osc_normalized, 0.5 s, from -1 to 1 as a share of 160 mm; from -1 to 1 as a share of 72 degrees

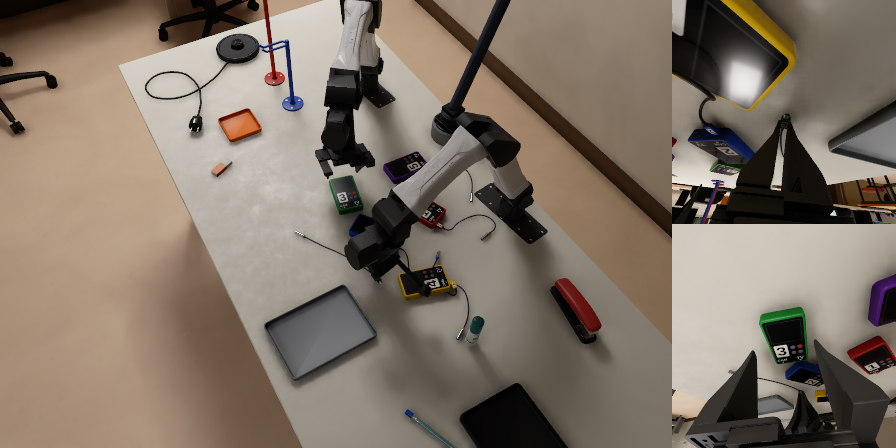R 358 -18 65, 10 25 -96, -94 34 -1, 75. L 455 260 15, 4 -37 -93, 100 10 0, 10. Camera 931 793 1178, -33 -49 -80, -82 58 -1

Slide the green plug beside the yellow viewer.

[0.000, 0.000, 0.000, 0.000, 0.000, 0.000, -0.99, -0.008, 0.002, -0.001, -0.001, 0.000, -0.006, 0.34]
